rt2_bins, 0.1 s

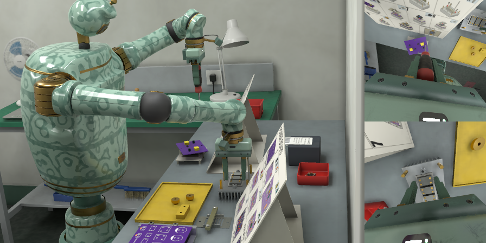R 546 -26 67, 0 -1 -100, -100 -7 1, 44. L 373 252 319, -1 0 -100, 5 -100 -1, 29. Base. Camera 873 -1646 754, -28 92 -29, 96 26 -8

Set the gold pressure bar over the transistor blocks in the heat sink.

0 128 128 145 128 128 128 154 128 128 128 128 128 128 210 128 128 128
